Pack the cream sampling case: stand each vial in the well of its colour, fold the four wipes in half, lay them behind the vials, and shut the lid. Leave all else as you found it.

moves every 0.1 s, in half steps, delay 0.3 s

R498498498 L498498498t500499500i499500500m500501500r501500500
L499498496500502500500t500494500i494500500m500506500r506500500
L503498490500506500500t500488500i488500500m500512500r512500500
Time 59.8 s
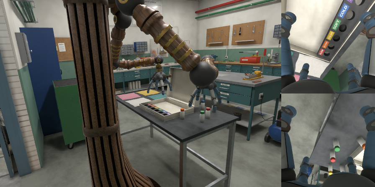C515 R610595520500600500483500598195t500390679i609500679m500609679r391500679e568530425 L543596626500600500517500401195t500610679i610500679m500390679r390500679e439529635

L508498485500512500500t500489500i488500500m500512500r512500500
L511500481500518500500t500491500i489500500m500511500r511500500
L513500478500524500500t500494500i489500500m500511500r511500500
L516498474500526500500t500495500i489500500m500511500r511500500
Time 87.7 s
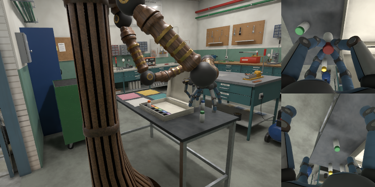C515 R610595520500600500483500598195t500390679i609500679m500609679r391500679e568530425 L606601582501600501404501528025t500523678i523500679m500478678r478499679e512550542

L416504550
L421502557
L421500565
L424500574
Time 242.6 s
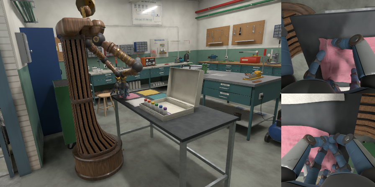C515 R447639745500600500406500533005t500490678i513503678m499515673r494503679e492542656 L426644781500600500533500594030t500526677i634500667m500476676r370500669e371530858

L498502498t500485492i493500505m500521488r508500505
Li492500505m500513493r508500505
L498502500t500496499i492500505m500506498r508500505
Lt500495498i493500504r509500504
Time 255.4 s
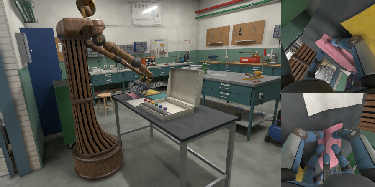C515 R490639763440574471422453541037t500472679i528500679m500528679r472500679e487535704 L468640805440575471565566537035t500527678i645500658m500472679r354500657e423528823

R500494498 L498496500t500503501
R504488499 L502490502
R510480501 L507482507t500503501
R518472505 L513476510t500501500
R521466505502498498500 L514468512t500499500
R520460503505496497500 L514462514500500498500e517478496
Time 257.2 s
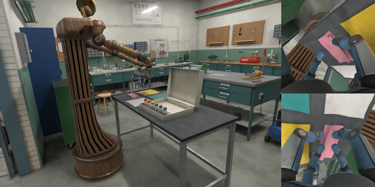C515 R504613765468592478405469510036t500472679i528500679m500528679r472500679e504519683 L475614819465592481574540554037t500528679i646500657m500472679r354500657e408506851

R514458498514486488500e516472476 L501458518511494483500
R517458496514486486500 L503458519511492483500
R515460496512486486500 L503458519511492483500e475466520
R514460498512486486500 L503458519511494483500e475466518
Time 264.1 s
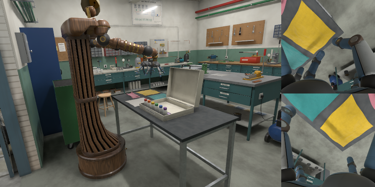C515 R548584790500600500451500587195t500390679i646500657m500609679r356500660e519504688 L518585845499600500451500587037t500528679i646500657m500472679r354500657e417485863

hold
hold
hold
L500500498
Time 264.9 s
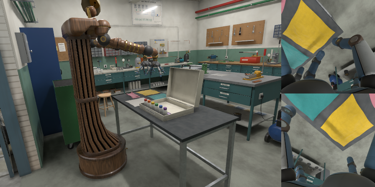C515 R548583790500600500451500587195t500390679i646500657m500609679r356500660e520504688 L518584844500600500451500587037t500528679i646500657m500472679r354500657e417485863

R500514500e496514512 L500514498e509520491
R500526500e498528512 L500526498e509532493
R498536498e499540510 L498536498e509544493
R498542498e497546510 L498542500e507550493
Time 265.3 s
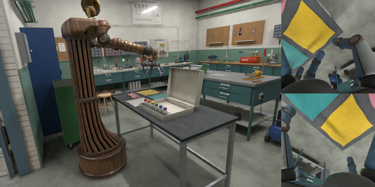C515 R547583789500600500451500587195t500390679i646500657m500609679r356500660e520504688 L517584844500600500451500587037t500528679i646500657m500472679r354500657e417485863

R498548498e495548509 L498548500e509554491
R496544497e497544510 L496544497e509550493
R498538498e499540510 L498538498e509546493
R498536498e499542510 L498536498e509546493
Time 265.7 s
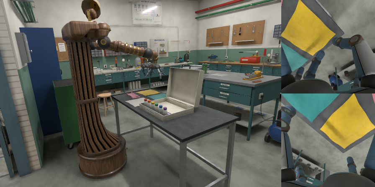C515 R547591790500600500451500587195t500390679i646500657m500609679r356500660e520512688 L517592844500600500451500587037t500528679i646500657m500472679r354500657e417493863

R498538498e497544510 L498538498e509546493
R498540498e497542510 L498538498e509546493
R498536498e499538510 L498536498e509544493
R498538498e499540510 L498538498e509546493
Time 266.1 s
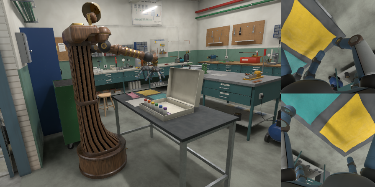C515 R547601789500600500451500587195t500390679i646500657m500609679r356500660e520521688 L517602844500600500451500587037t500528679i646500657m500472679r354500657e418503863

R498538498e499542510 L498536498e507546493
R498538498e497542510 L498536498e507546493
R498532500e497538510 L498534500e507540493
R498532500e499536510 L498534500e509540493
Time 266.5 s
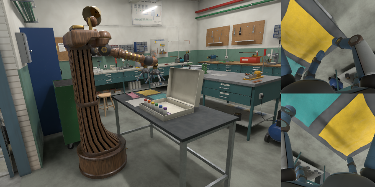C515 R547611789500600500451500587195t500390679i646500657m500609679r356500660e520532688 L517612844500600500451500587037t500528679i646500657m500472679r354500657e418514863

R498534498e499538510 L498534498e507544495
R498530498e499536508 L498528498e507540495
R498518498e499526508 L498518498e507528495
Re499512508
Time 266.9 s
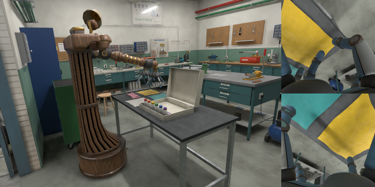C515 R547618790500600500451500587195t500390679i646500657m500609679r356500660e520538688 L517619844500600500451500587037t500528679i646500657m500472679r354500657e418520863

hold
hold
hold
hold
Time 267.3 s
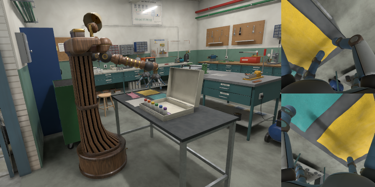C515 R547623790500600500451500587195t500390679i646500657m500609679r356500660e520544688 L517624844500600500451500587037t500528679i646500657m500472679r354500657e417525863

R500500500t500505500m500497500r498500498 Lt500502500m500498500
R500500500t500510501m500492500 L500500498
R500502502t500513500m500489500 L502500498
R501502504t500510500m500489500r497500497 L504500499
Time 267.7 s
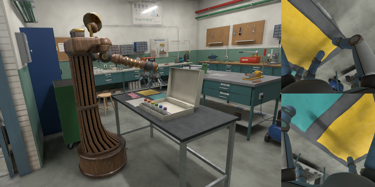C515 R547623789500600500451500587195t500390679i646500657m500609679r356500660e520544688 L517624844500600500451500587037t500528679i646500657m500472679r354500657e417525863

R503502507t500507500m500489500 L506502499
R503502507t500505500m500489500 L508502499
R503502505t500505500m500489500 L506502499
R503502505t500506500m500489500 L506500499
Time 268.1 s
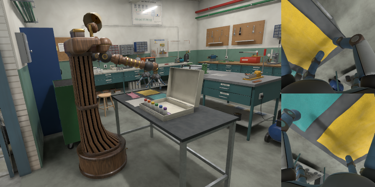C515 R548623790500600500451500587175t500403679i646500657m500598679r358500661e520544689 L518624844500600500451500587040t500530679i646500657m500470679r354500657e418526863

R503502507t500507500m500489500 L506500499
R503502507t500508500m500489500 L507502497
R503502507t500508500m500489500 L507502497
R503502507t500508500m500489500 L508502499
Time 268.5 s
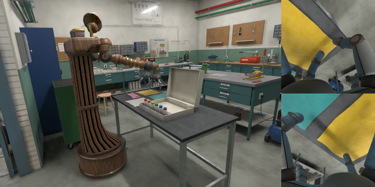C515 R549624792500600500451500587156t500410679i646500657m500585679r358500661e519544691 L520625844500600500451500587041t500530679i646500657m500470679r354500657e420526861

R505502505t500508500m500489500 L508502499
R505502505t500508500m500488500 L506502499
R503502507t500508500m500488500 L506502499
R501502506t500508500m500488500 L507502497
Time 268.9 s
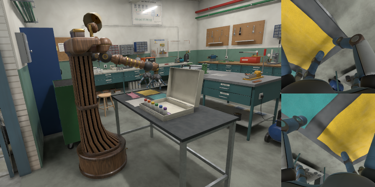C515 R550625794500600500451500587133t500419679i646500657m500572679r358500661e519544694 L522626844500600500451500587041t500530679i646500657m500470679r354500657e422527860

R503502507t500511500m500487500 L507502497
R503500505t500512500m500487500 L507502497
R503500505t500512500m500487500 L506502499
R503502507t500512500m500487500 L506500499
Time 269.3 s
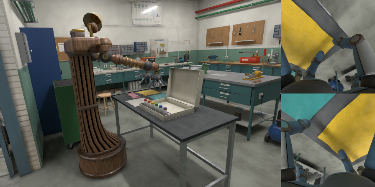C515 R551626796500600500451500587109t500429679i646500657m500558679r358500661e518544696 L524627844500600500451500587041t500530679i646500657m500470679r354500657e423528858

R503502507t500513500m500487500 L506500499
R503502507t500513499m500486499 L507502497
R503502505t500513499m500493499 L507502497
R503502505t500513500m500494500 L507502497
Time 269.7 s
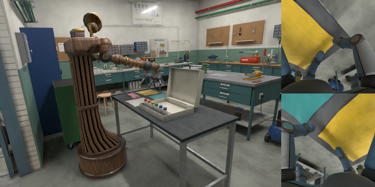C515 R553627797500600500451500587080t500444679i646500657m500543679r358500661e517544699 L526627844500600500451500587041t500530679i646500657m500470679r354500657e425529857

R503502505t500511500m500497500 L506502499
R503502507m500499500 L506502499
R503502507t500504498i498500502m500491496r497500498 L506500499
R503502507t500501500i499500500m500499500r496500496 L506500499
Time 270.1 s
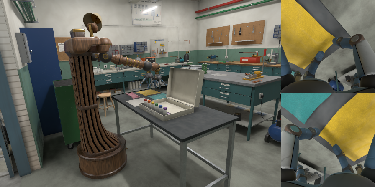C515 R554627799500600500451500587052t500460679i646500657m500532679r358500661e516544701 L527628844500600500451500587041t500530679i646500657m500470679r354500657e427530855

R503502507t500502500i499500501m500497499r497500497 L507502497
R503502505t500509497i497500503m500489495r502500502 L507502497
R503502505t500516492i492500506m500478488r508500506 L506502499
R501502504t500498501i501500499m500504502r499500499 L506504499
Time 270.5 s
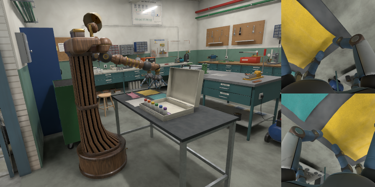C515 R555628801500600500451500587039t500468678i645500658m500526677r356500660e515544704 L529629844500600500451500587041t500530679i646500657m500470679r354500657e428530854

R501502504t500494504m500512506 L506504499
R503504505i506500495 L505504497
R503504507t500498502 L505504497
R501504506 L504504499
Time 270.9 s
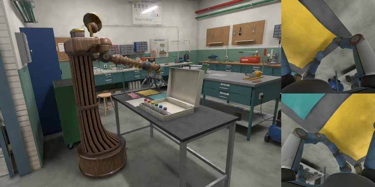C515 R556629802500600500451500587015t500479673i640500662m500513671r360500663e514544707 L531630844500600500451500587041t500530679i646500657m500470679r354500657e430531852

R501504504500500500500 L504504499
R504506503m500501500 L504504499
R502506502 L504504499e517504482
R500506502 L502504498
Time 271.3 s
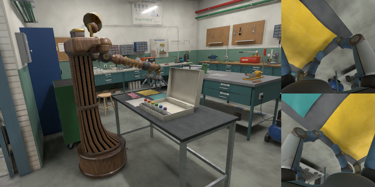C515 R557631804500600500451500587039t500470679i646500658m500529679r354500658e513544710 L533632844500600500451500587041t500530679i646500657m500470679r354500657e432533850

R500506502 L503506496
R500506502 L501508496
R500506500 L500506498
R500506500 L500506500
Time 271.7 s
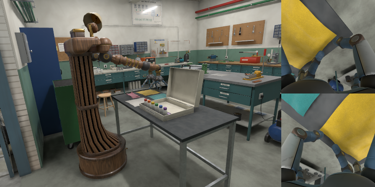C515 R558633805500600500451500587040t500470679i646500658m500530679r354500658e512545712 L534633845500600500451500587041t500530679i646500657m500470679r354500657e433533849

R498508498 L498506498
R498508498 L498506498
R498508498 L498508498
R496508497 L496508497
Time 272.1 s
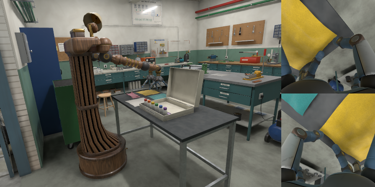C515 R558634806500600500451500587040t500470679i646500658m500530679r354500658e511545714 L535635844500600500451500587041t500530679i646500657m500470679r354500657e434534848

R496508497 L496508497
R498508498 L498506500
R498508498 L498506498
R499508496 L498506498
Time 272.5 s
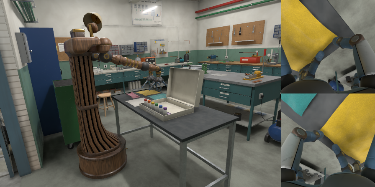C515 R558637806500600500451500587040t500470679i646500658m500530679r354500658e510546714 L535637844500600500451500587041t500530679i646500657m500470679r354500657e434535847

R497506495 L498506498
R496504497 L498504500
R498502498 L498502498
R498502498 L498502498
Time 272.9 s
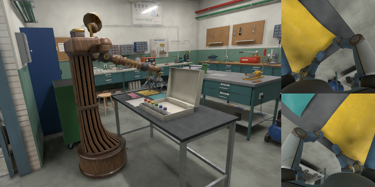C515 R558639806500600500451500587040t500470679i646500658m500530679r354500658e509547715 L535639844500600500451500587041t500530679i646500657m500470679r354500657e434537847

hold
hold
hold
R496500497 L496500497
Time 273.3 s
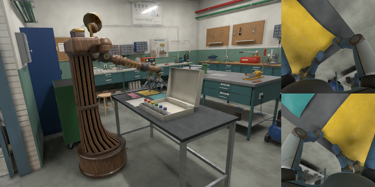C515 R558640806500600500451500587040t500470679i646500658m500530679r354500658e509548715 L535640844500600500451500587041t500530679i646500657m500470679r354500657e434538846

R496506497 L497506495
R494508497 L497512495
R494506497 L499514496
R494502497 L499510496
R496500497 L498506498
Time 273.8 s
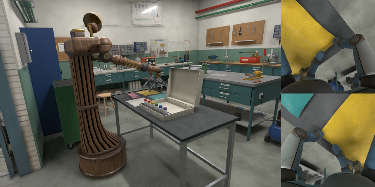C515 R558642806500600500451500587040t500470679i646500658m500530679r354500658e509548716 L534642844500600500451500587041t500530679i646500657m500470679r354500657e434538846

R496502497
hold
R498502498 L498504498
hold
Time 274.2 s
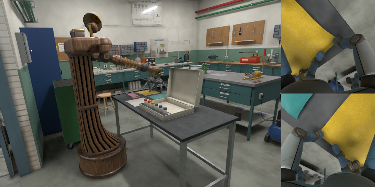C515 R558642806500600500451500587040t500470679i646500658m500530679r354500658e508549716 L534643844500600500451500587040t500530679i646500657m500470678r354500657e435539845

Lt500499500m500500501
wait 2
R498502498t500506500m500495500 Lt500494500m500504501
L496502497m500505500
Rt500506500 Lt500494499m500505500
Rt500506500m499500500 Lt500494500m501506500
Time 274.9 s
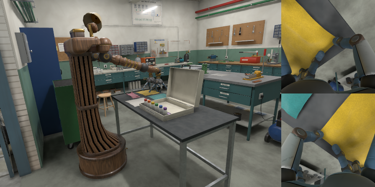C515 R558643806500600500451500587040t500470679i646500658m500529679r354500658e508549716 L535643844500600500451500587040t500530679i646500657m500471679r354500657e435540845

R499504494t500506500 L496504501t500494500m501501500
Rt500506499
Rt500506500 L496504501t500494499
Rt500506500 Lt500494500
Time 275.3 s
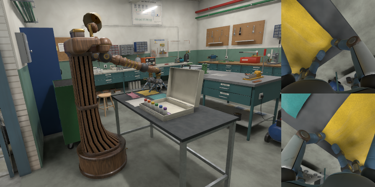C515 R558643806500600501451499587030t500478679i646500658m500528679r354500658e508549716 L535643843501600499451501587029t500522679i646500657m500474680r354500657e434540845

Rt500505500 Lt500494500
Rt500506500 Lt500495500
Rt500506500m500499500 Lt500494500
Rt500506500 Lt500494499
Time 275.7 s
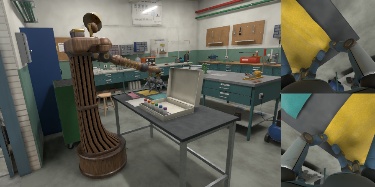C515 R558643806500600501451499587024t500486680i646500658m500529679r354500658e508550716 L535643844501600499451501587022t500515679i646500657m500473679r354500657e434540845

Rt500507499 Lt500494499
Rt500508499 Lt500494499
Rt500509498m500493497 Lt500494501
R496504497t500513492i495500504m500481492r505500504 L496504501t500495501
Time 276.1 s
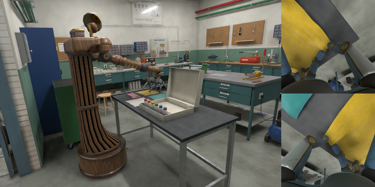C515 R558643806500600500451500587020t500490680i646500658m500530680r354500658e508549716 L535643844501600500451501587017t500509679i646500657m500473679r354500657e434540845

R496504499t500519486i493500506m500471485r508500506 Lt500492495i498500502m500513494r502500502
Rt500519485i492500506m499470483r508500506 Lt500486489i495500504m500525488r505500505
Rt500512491i492500506r508500506 Lt500482485i492500506m500534481r508500506
R501500492i492500506r508500506 Lt500487490i492500506m500531482r508500506
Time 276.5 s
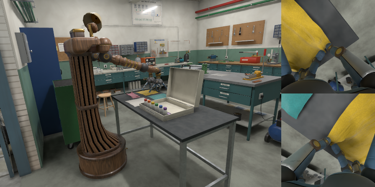C515 R557643806500600500451500587004t500501677i644500659m501525678r356500659e508549716 L535643844500600500451500587012t500503680i646500657m500472680r354500657e434540845

R499500496t500507495i492500505m499477486r508500505 L496500501t500491493i492500506m500527484r508500506
R496502497i492500505r508500505 Li492500505r508500506
R496504497i492500505r508500505 L496502501i492500505r508500505
Ri492500505r508500504 Li492500505r508500505
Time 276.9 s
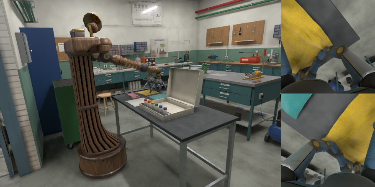C515 R558644806500600500451500587000t500507671i634500667m501520676r366500667e508550716 L535644844500600499451501587000t500495673i638500663m499478677r363500664e434540845

Ri491500505r508500504 L496504501i494500504r508500505
R498498498t500491508i520500485m500501503r479500486 L498498498500500500500i494500504r508500505
Rt500492508i523500484 Li494500504r509500505
Rm499500503 Li494500504r508500504
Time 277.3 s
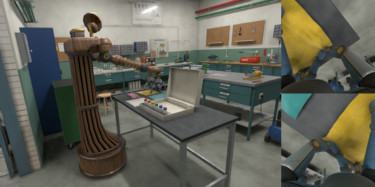C515 R558644806500600500451500587000t500507672i625500673m500520676r376500672e508550716 L535644843501600500451501587000t500495673i629500669m499479677r372500670e435540845

Rm499498502 Li493500504
Rm499497501 Li493500504r504500502
Rm499496500
Rm499495500
